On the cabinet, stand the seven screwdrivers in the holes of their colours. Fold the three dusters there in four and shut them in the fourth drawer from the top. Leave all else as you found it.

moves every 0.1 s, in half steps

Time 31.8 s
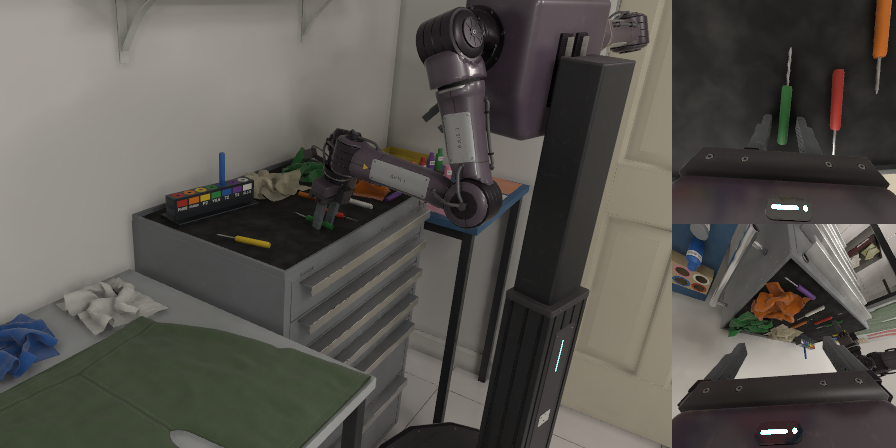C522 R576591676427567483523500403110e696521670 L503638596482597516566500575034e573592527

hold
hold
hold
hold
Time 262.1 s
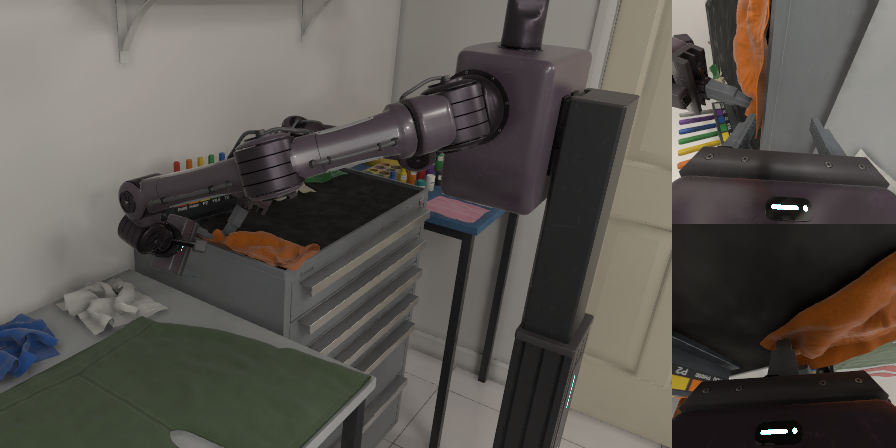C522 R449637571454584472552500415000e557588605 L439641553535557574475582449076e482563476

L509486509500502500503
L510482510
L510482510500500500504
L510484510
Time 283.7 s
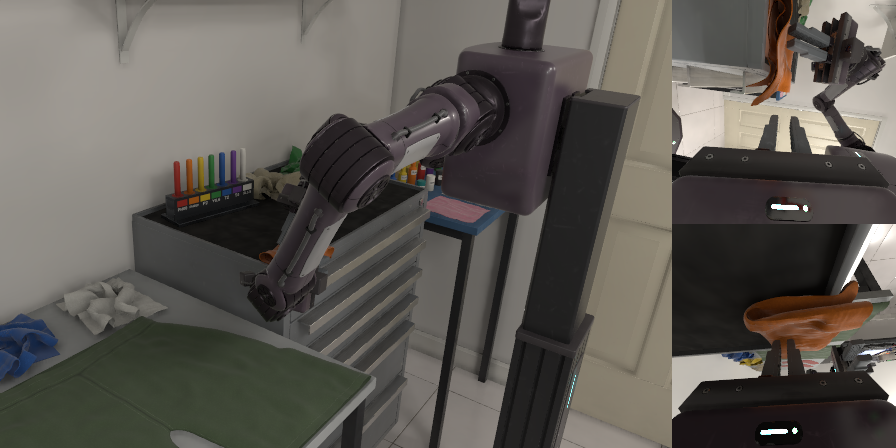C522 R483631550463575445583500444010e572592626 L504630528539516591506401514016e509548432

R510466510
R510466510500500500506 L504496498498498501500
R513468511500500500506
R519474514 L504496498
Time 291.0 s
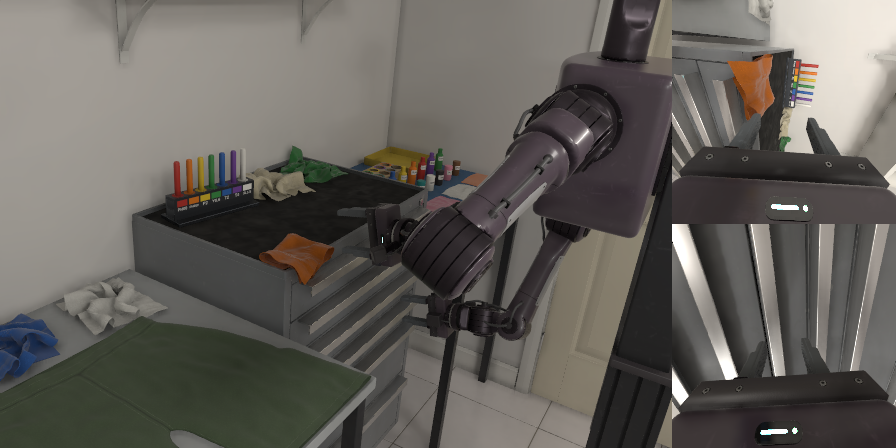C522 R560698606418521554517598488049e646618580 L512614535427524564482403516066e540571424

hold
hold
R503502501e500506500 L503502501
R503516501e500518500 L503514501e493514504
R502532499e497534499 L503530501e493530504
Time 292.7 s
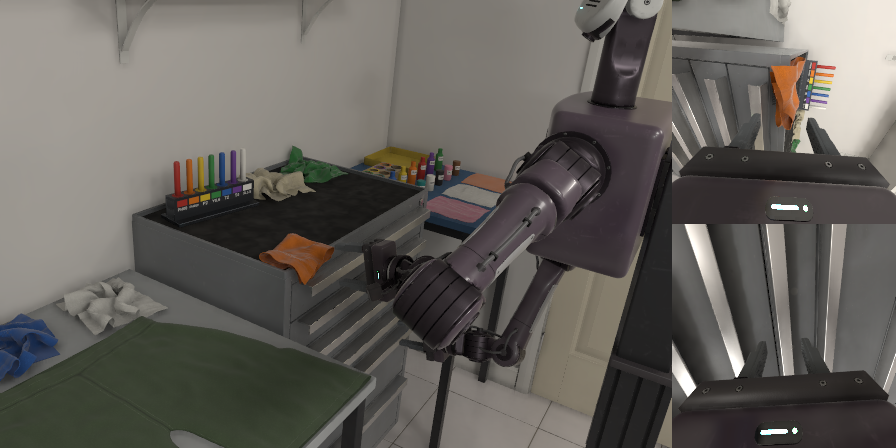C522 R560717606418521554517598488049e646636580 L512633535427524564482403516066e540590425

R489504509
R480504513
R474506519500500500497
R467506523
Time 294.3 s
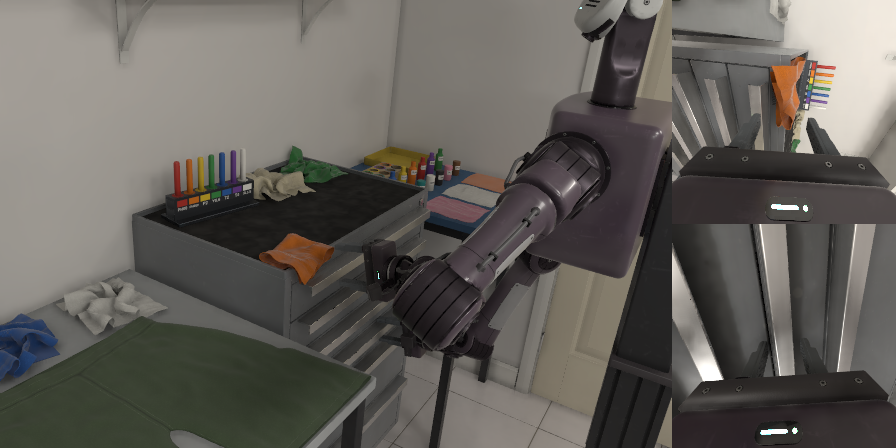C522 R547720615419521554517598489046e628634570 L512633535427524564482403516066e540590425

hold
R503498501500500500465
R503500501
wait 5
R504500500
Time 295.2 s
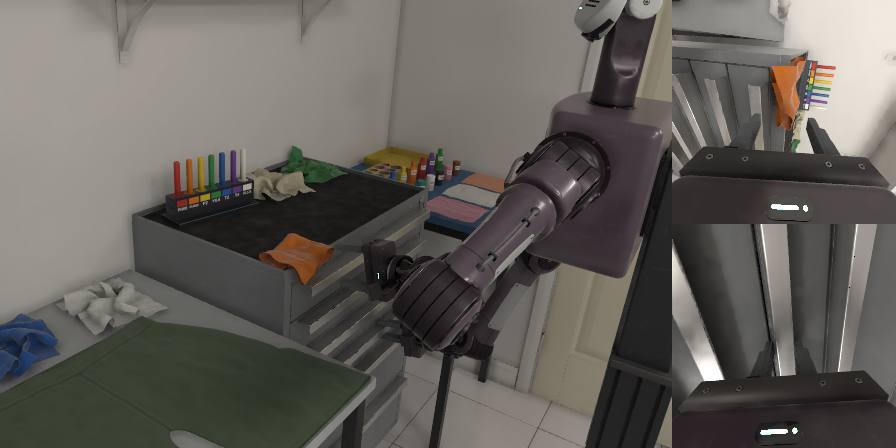C522 R547720615419520554517598489028e628634570 L512633535427524564482403516066e540590425

R507500496e514504504
R511500494e523508505
R514500492e525508504
R518500490e524506503
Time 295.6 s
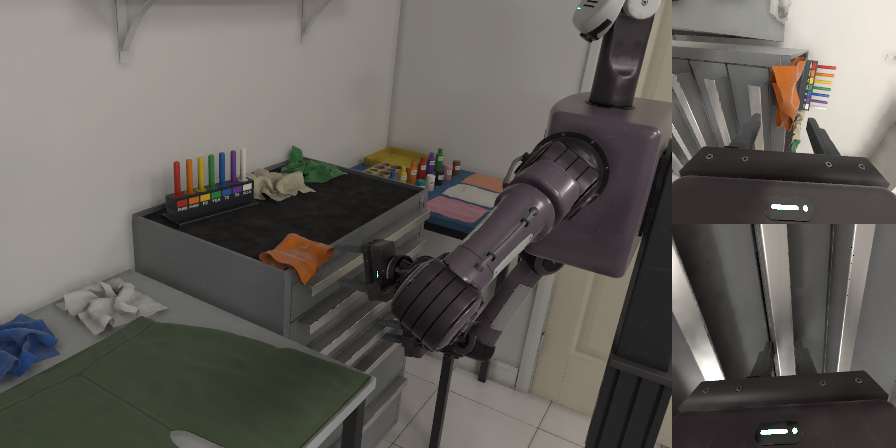C522 R547720614419520554517598489028e631635571 L512633535427525564482403516066e540590425

R519500489e523506501
R523500487e524506503
R522500486e524506503
R520500487
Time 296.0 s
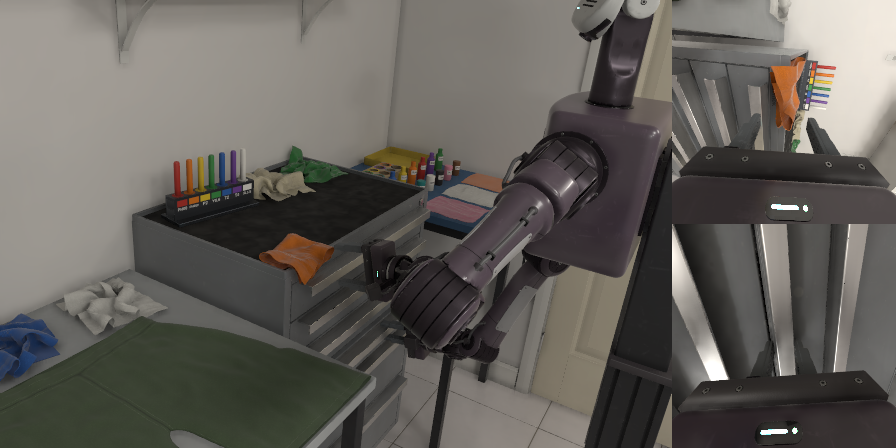C522 R549720613419520555517598489028e635636571 L512633535427524564482403516066e540590425

R519500489
R514500492
hold
hold
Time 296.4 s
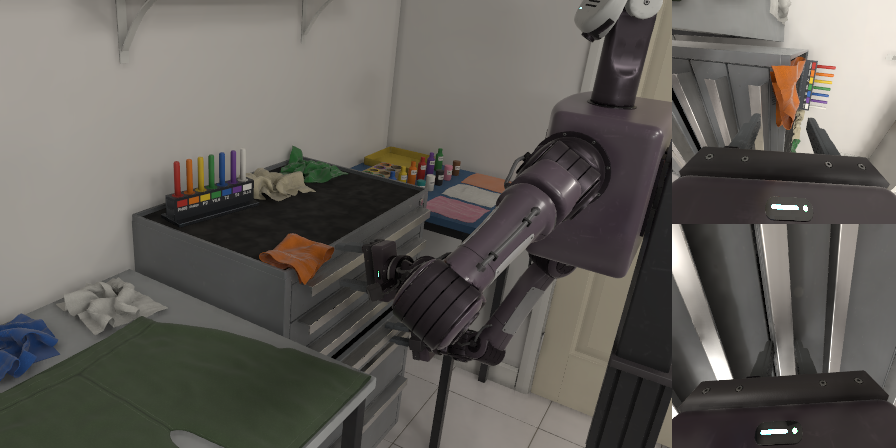C522 R552720611419520555517598489028e638636571 L513633535427524564482403516066e540590425

R503500501
R507500496
R514500492
R525500486
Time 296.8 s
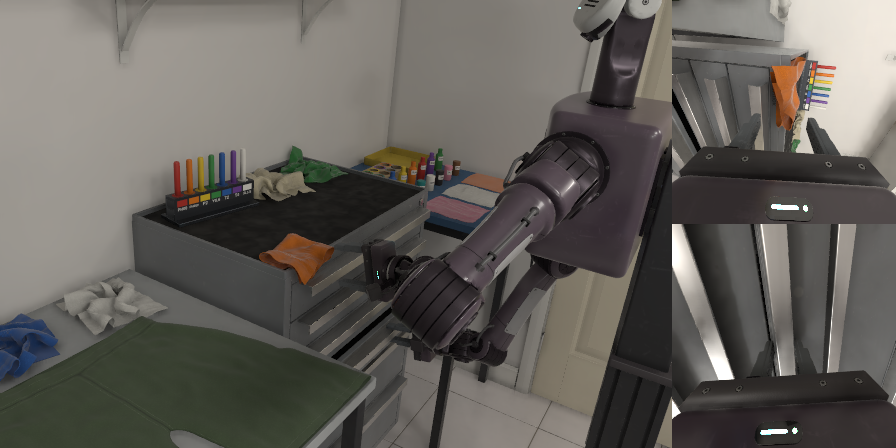C522 R553720611419520555517598489028e639637571 L512633535427524564482403516066e540590425

R534500479
R541500475
R547500469
R551500467
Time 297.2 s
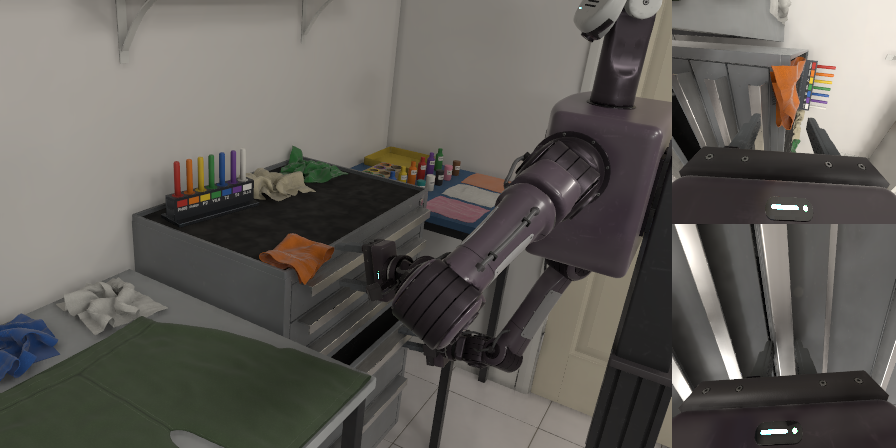C522 R560720606419520555517598489028e647638571 L512633535427524564482403516066e540590425

R551500467
R549500468
R549500468
R549500468
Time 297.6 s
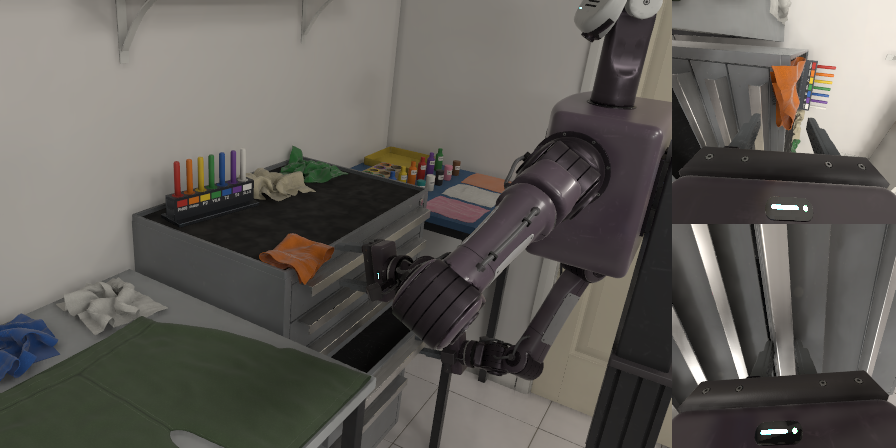C522 R572720598419520555517598489028e656638569 L512633535427524564482403516066e540590425

R549500468
R549500468
R547498469
R548498471
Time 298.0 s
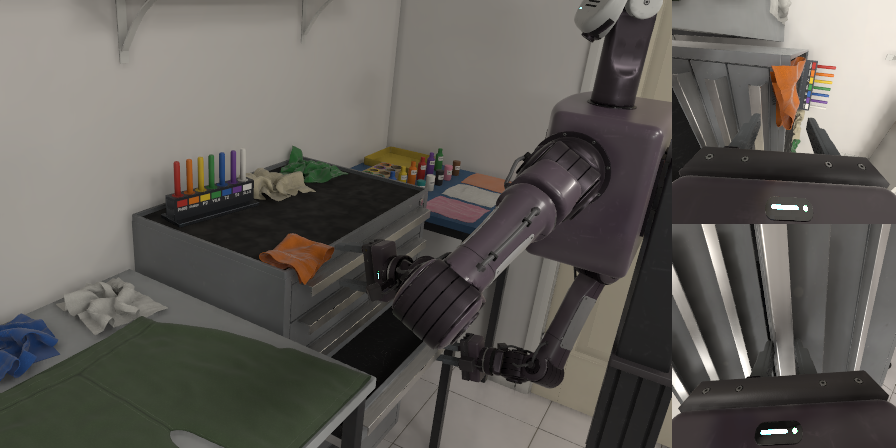C522 R582720591419520555517598489028e662637566 L512633535427524564482403516066e540590425

R548498471
R549498468
R549498468
R547498469
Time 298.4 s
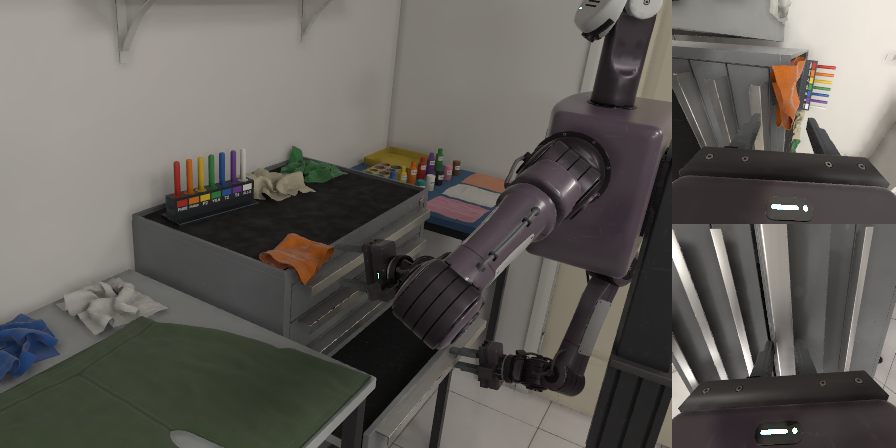C522 R591720585419520555517598489028e667636562 L512633535427524564482403516066e540590425

R548498471
R545498473
R539498476
R532498480
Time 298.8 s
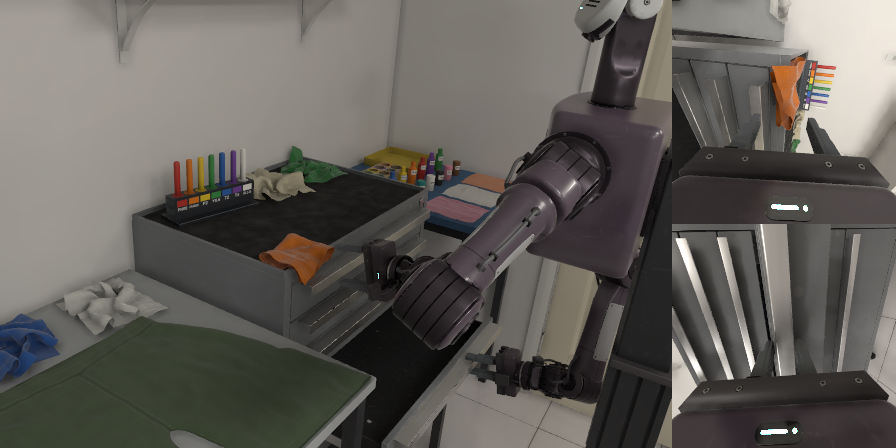C522 R600720579419520554517598489028e670635557 L512633535427524564482403516066e540590425

R527498483
R523498487
R518498490
R512498493500500500500
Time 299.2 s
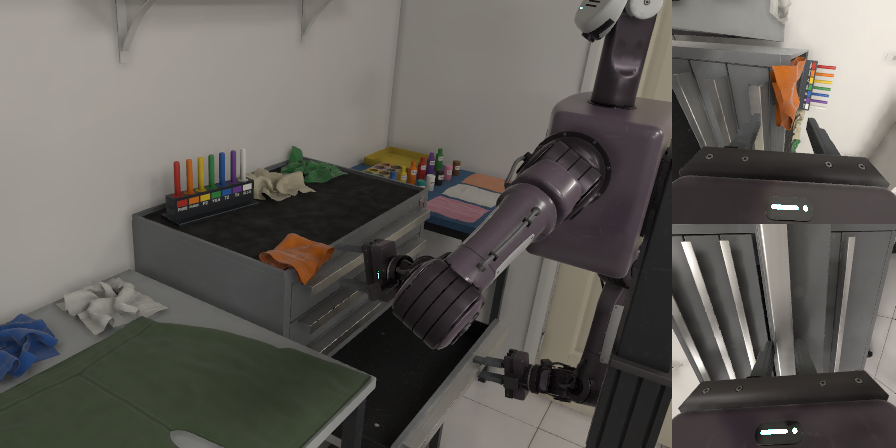C522 R605720576418520554517598489028e670634554 L512633535427524564482403516066e540590425

hold
hold
R502500499
hold
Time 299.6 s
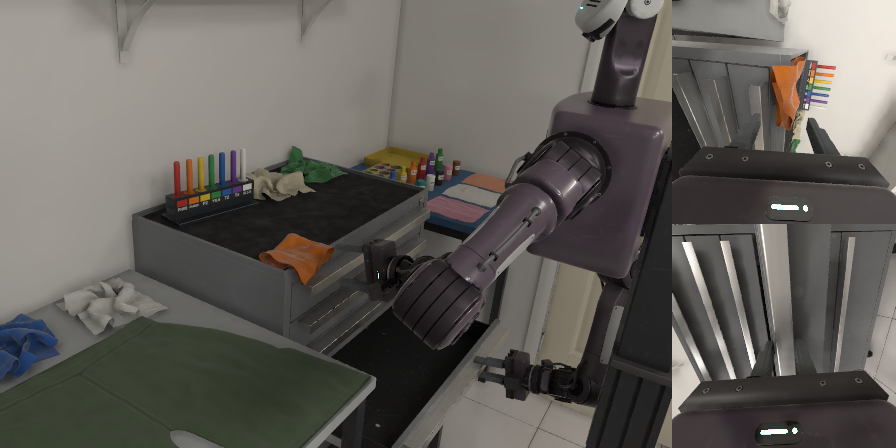C522 R605720576418520554516598489028e670634554 L512633535427524564482403516066e540590425

hold
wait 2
L499498503500498500500
R503500501500500500504 L497500506500496500497
L491500509501494502500
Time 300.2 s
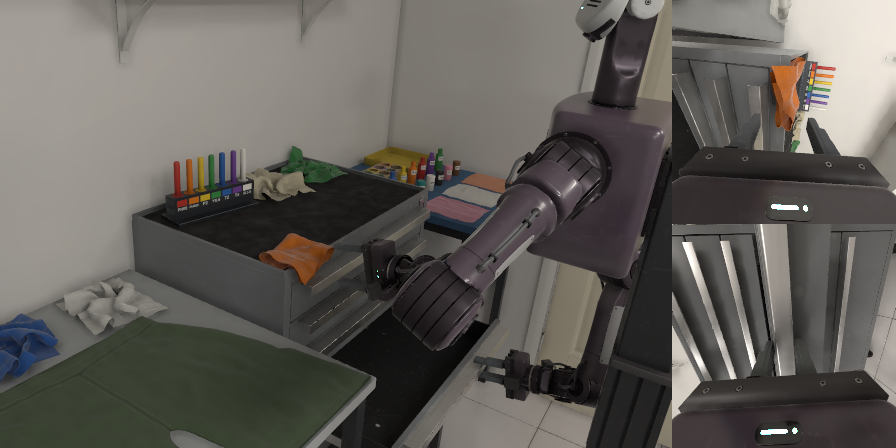C522 R605720576418519554516598489028e669634554 L512633536427524563481403516066e539591426

R503500501500500500510 L488500511501494502500
L487500514500492500500
R502500499499500498518 L485502515500490500500
R504500498 L485502515501490502500
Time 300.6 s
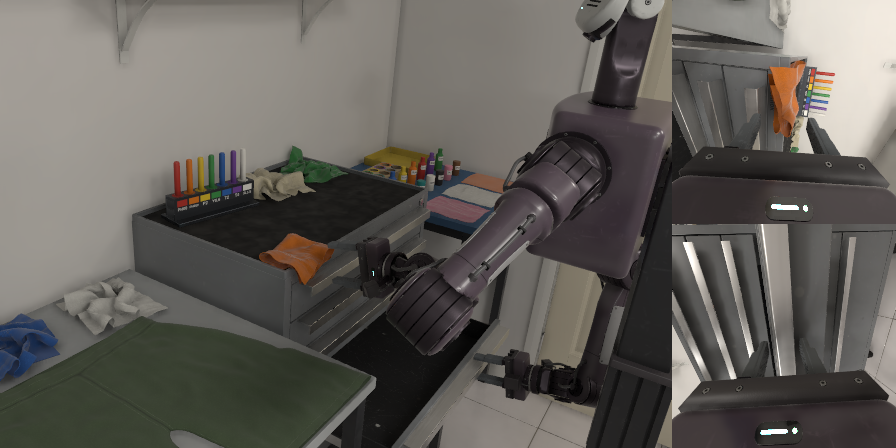C522 R605720576418520554516598489050e670634554 L508634538423524559481403514066e538596430

R508500498 L485500515501490502500
R511498494 L485502515501492502497
R514496492e519494494 L484502513501494502500
Re526490493 L490498508
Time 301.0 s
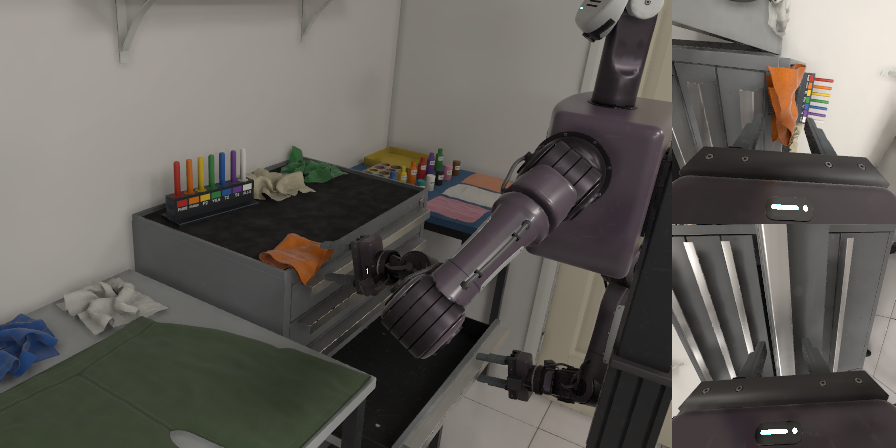C522 R606720575418520554517598489050e672633553 L505634541419523555481403513060e538601436

Re521490493
Re518492492
R504500498e518492490 L503500501
R509498495e518490490 L494500506
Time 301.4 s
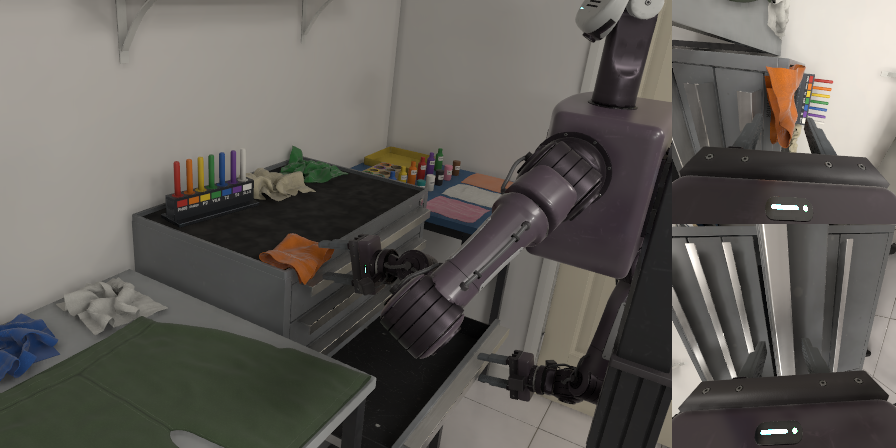C522 R607720575419520554517598489050e677632551 L504634542419522554481403512060e537601436

R514494492e516490491 L487500509
R512496493e515490490 L490500508
Re515490490
Re514490488
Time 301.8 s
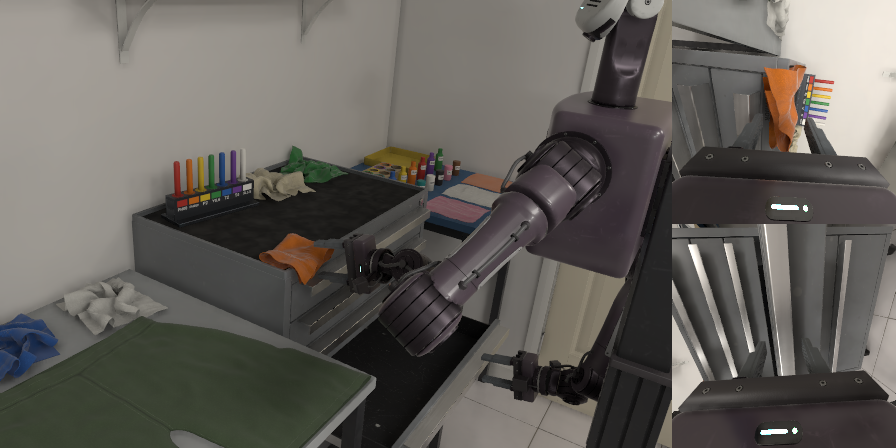C522 R609719573419520554517598489050e680629549 L501635543419522554481403512060e537601437

R504500498e514490488 L503498501
R509498495e513492491 L495500507
R516496491 L486500512
R518496490 L486500512
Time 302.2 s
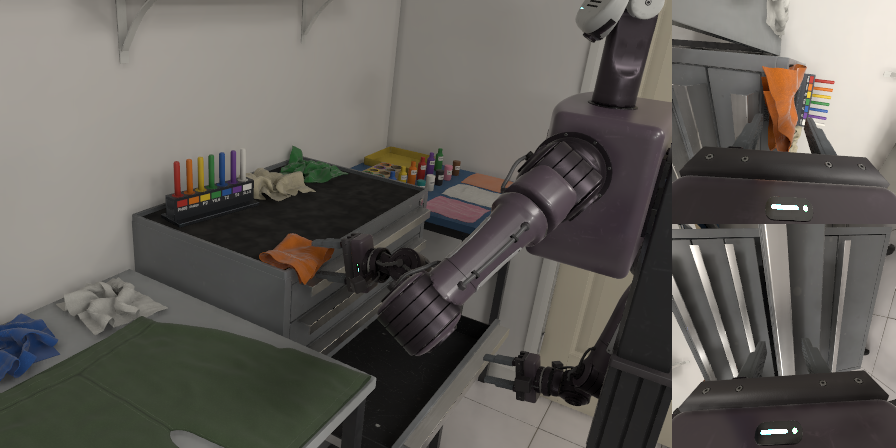C522 R611719572419520554517598489050e683628546 L500635545419522554481403512060e536601437

R514496492 L490502510
R511496494 L492500507
R509498495 L496498505
R505498497 L499498503
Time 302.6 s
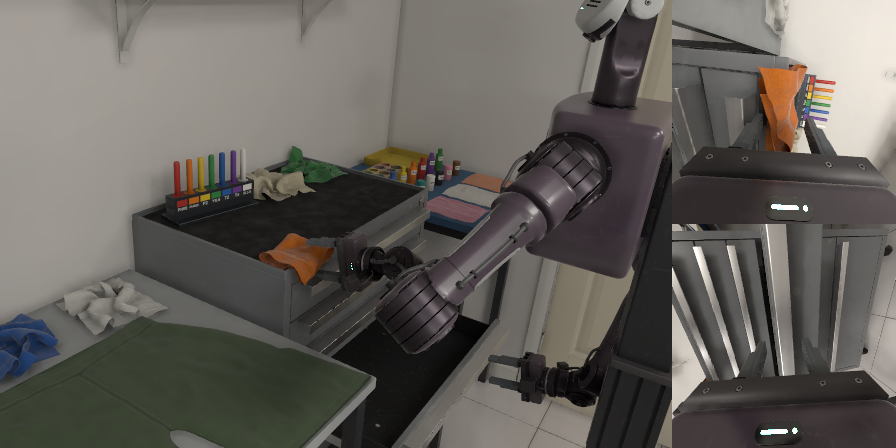C522 R613718571418520554517598489050e684627545 L497635546419522554481403512060e536601438

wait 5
R500500500
hold
hold
hold
L504496498500500500482
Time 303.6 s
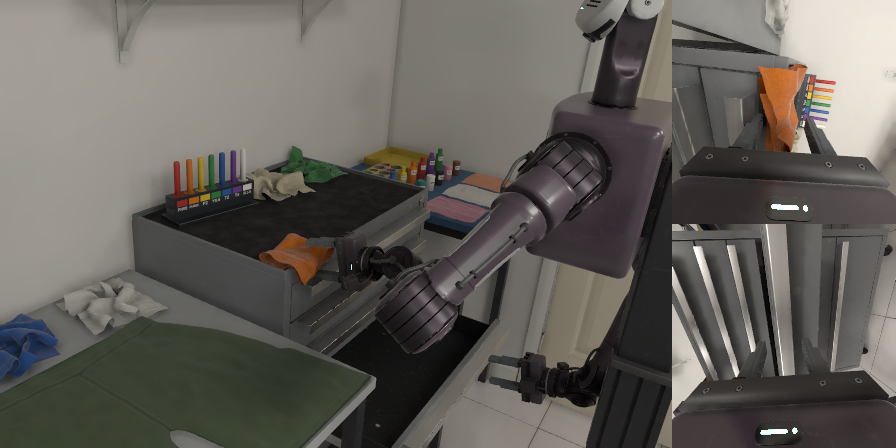C522 R613718571419520554517598489050e684627545 L497636546419522554481403512060e536601438

L504494498500500500466
R503500501 L506494499
L506494499498500501460
L506496499500500500460
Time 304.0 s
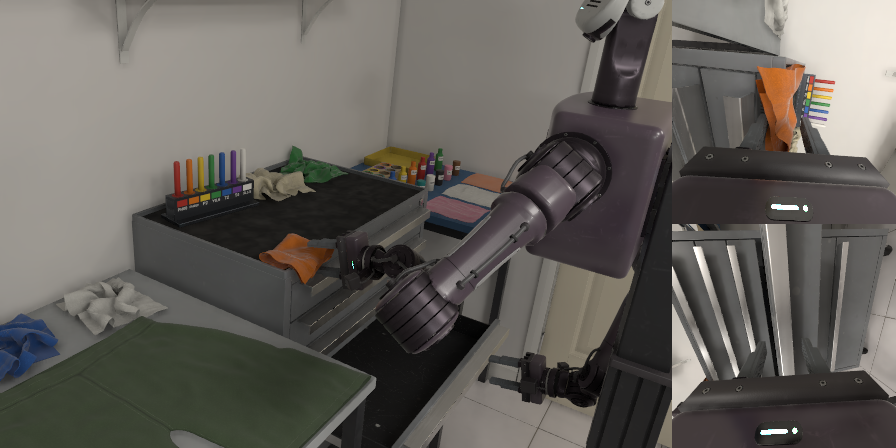C522 R613718571419520554517598489050e684627545 L498635546419523554481403513047e536601438

L505498497500500500460
L505500497500500500467
hold
hold
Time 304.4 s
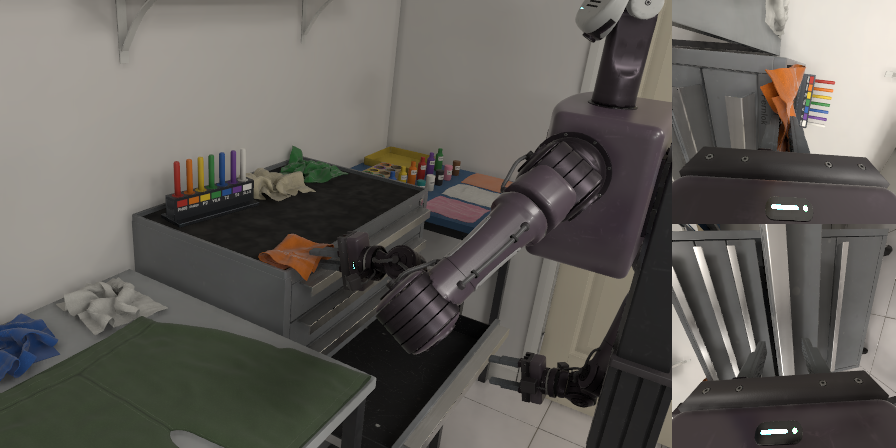C522 R613718571419520554517598489050e684627545 L498635545419523554481403513006e536601437

hold
hold
hold
R502492504 L508494498499502498500
R504486507499500498500 L514488497
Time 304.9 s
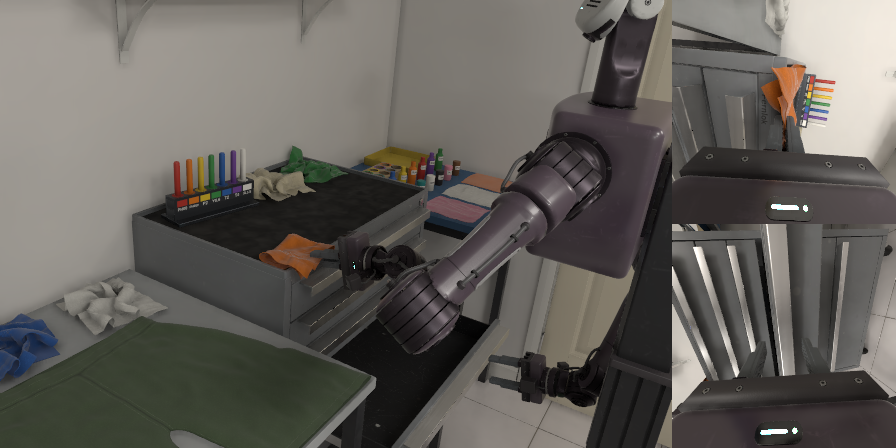C522 R613717571419520554517598489050e684627546 L499634545419523554480403513004e536600437

R506478511498500496500 L519480494496504497500
R508470514498500496497 L527476492495504496500
R508460518496500497500e553470521 L531474490494506494500
R510454522496500497496e556466526 L535476490493510492500
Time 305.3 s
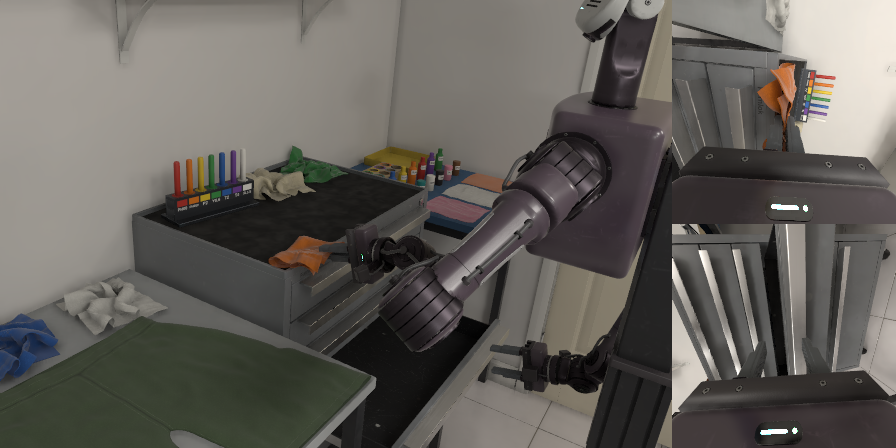C522 R614712574419523554519597488050e694622550 L503631544422527556478404516004e536596433

R511446524497500495500 L540482494491514491500
R510438526497500495500 L543490499490518490500
R509436529494500497500 L542498502488520491500
R508440530492502498500 L544508505487522489500
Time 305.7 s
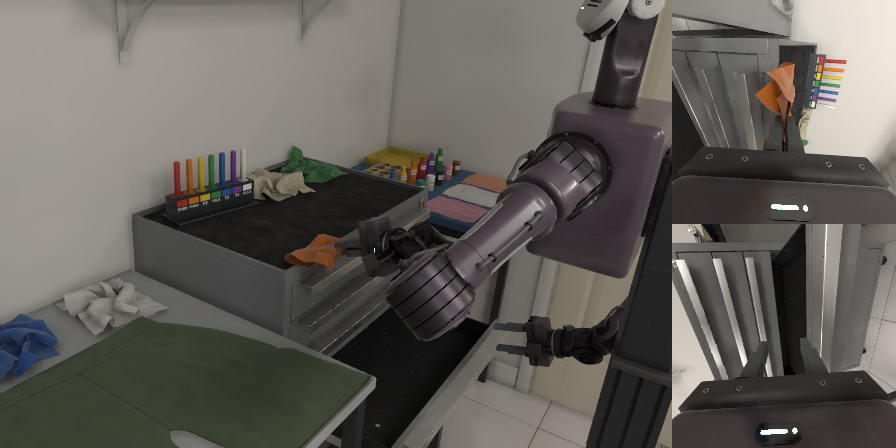C522 R616698580420529553524596483046e707612560 L512628543432538563474407527004e537587426

R503450530488504500500 L544512505487524489500
R498458529483506502500 L546514504485526490500
R493466529480510504500 L546514504485526490500
R489474529479512507497 L546516504487524489500
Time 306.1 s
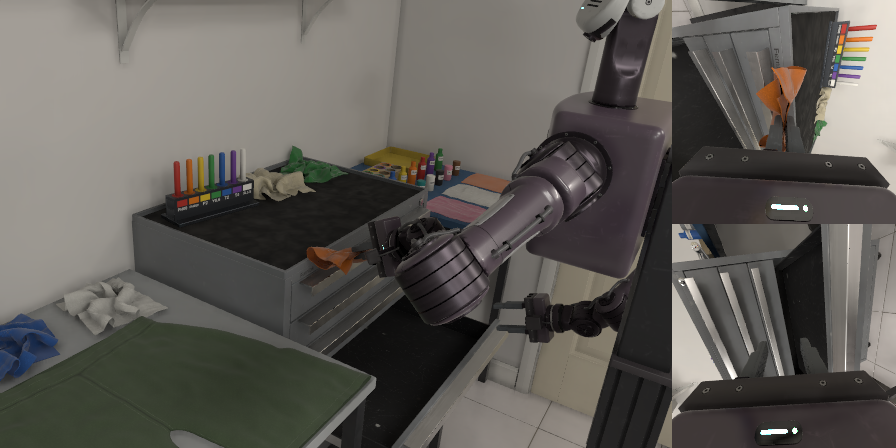C522 R616689586422534553523594473046e713605566 L521630544446548569473412540004e539578421

R488476527477512508500 L544514505487524489500
R488478527476510506500 L545516503484526488500
R488478527476510506500 L544518505484526491500
R489478529475512509500 L543524508484524493500
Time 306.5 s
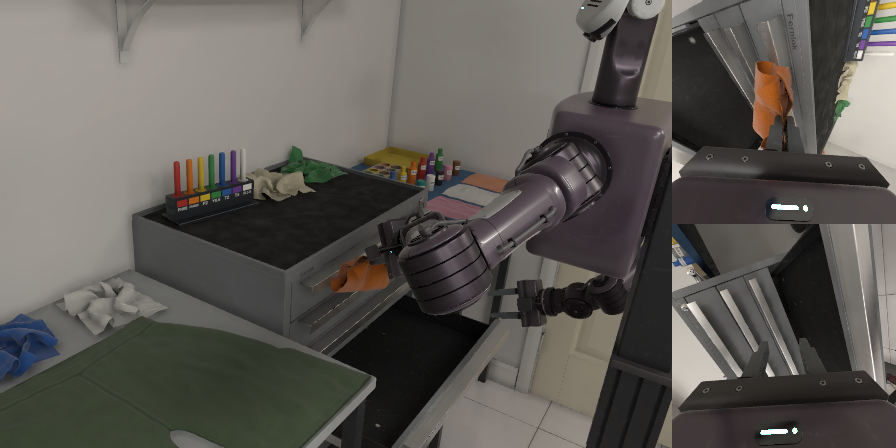C522 R612683593425541553514587452043e715602569 L531634545465560572476420555004e538575420

R488478527475512509500 L539532513485524494500
R488478527476512506500 L537540518484526495500
R486476528476512506500 L535546522485526497500e472526541
R486476528475512509500 L532548526484526500500
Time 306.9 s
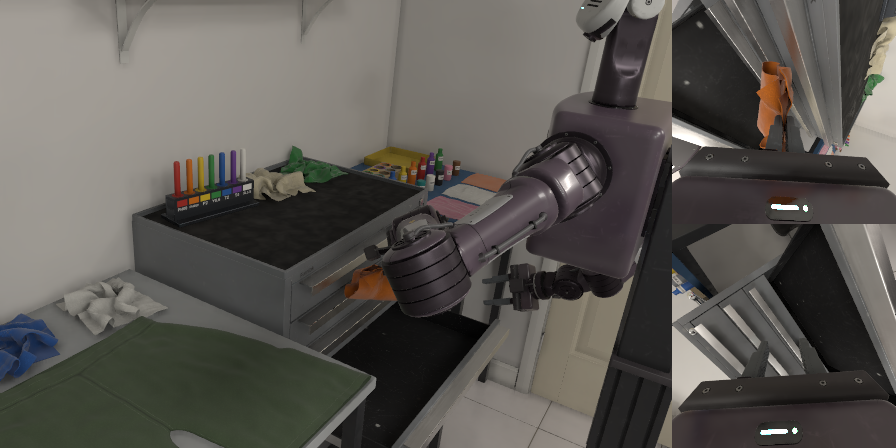C522 R609678599428546551503577436043e717599573 L539643549481570569485428568004e534580427

R487478526475510509500 L532550526485526502500
R488478525476510506500 L532552526485526502500
R488478525476512506500 L531552524484526500500
R487478526476512506500 L531550524486526499500
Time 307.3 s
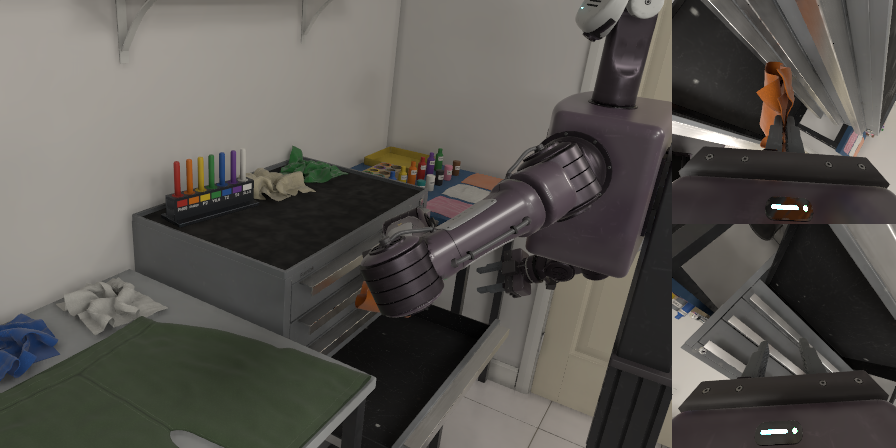C522 R606674605429552548493563422043e718597577 L546655555495578563500437578004e528588438

R488476527476510506500 L531550524486524499500
R487476526477510508500 L530550522485524502500
R487478526477512508500 L530550522485526502500
R487478526474512507497 L530550522484526500500
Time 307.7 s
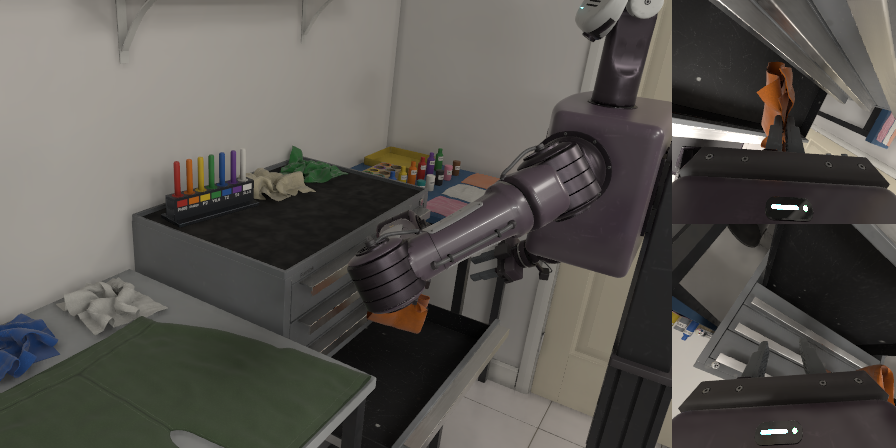C522 R603669610430556545484549414043e718594582 L552665560505583555514445582004e525595452

R487476526474512507500 L530552522486526499500
R486476524477512508500 L529554523487526501500e494518572
R486476524477510508500 L526558522486524503500
R486476524474510507500 L522560522487522505500
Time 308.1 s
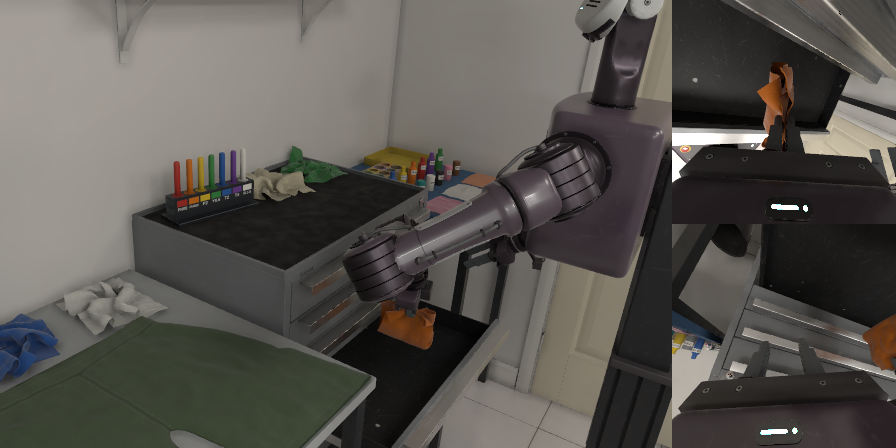C522 R599664617430560539473528408040e718591588 L559679566515590542533456584004e524599468

R488478525476512506500 L521564521489520504500
R489478522479510507500 L517564518489518504500
R489480517481508506500e496498509 L514558513491516505500
R490482515482508505500e498512492 L511550512494512506500
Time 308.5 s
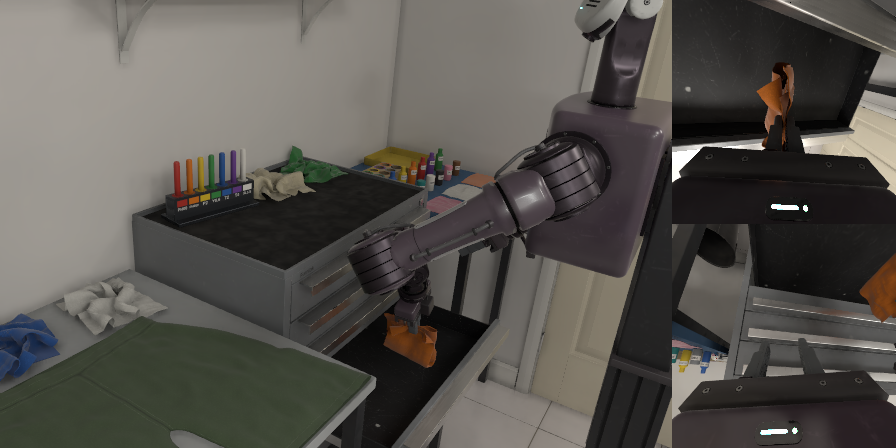C522 R596659623430563534465511407040e717589592 L563694571518593531546464581004e528604481

R492484511487508505500e498518488 L510542510493510504500
R493486508490506503500e497516490 L507532508495508503500
R495490507492504502500e495516491 L503524505496506502500
R497494504494502501500e496514493 L504518503498506501500
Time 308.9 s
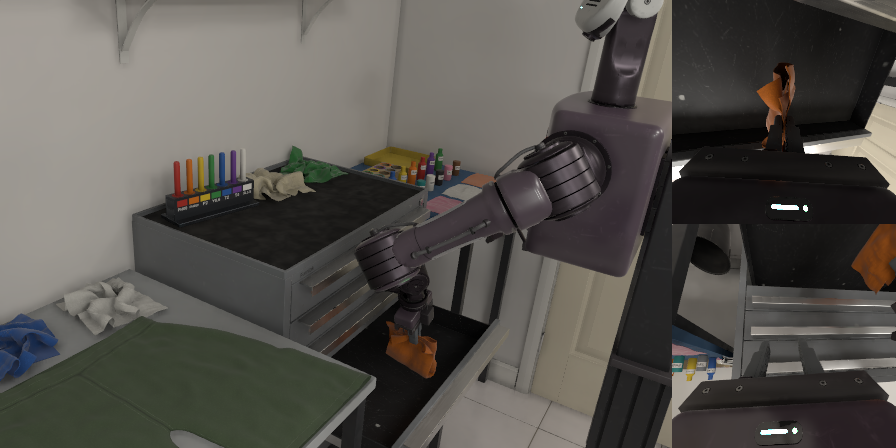C522 R595657625430564531460501408040e717592589 L564702573517595526552469580004e531606489

R498496501e497510495 L503508501
Re498504501
hold
hold
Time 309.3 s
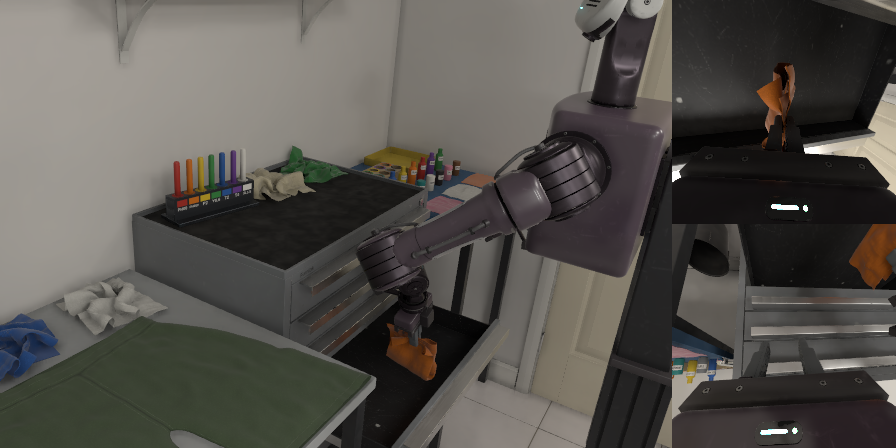C522 R594656626430565531460500408040e717594589 L564703573518595526553469579004e531607489

L502498499499500503500
R501498497
L501498497500500500500
hold
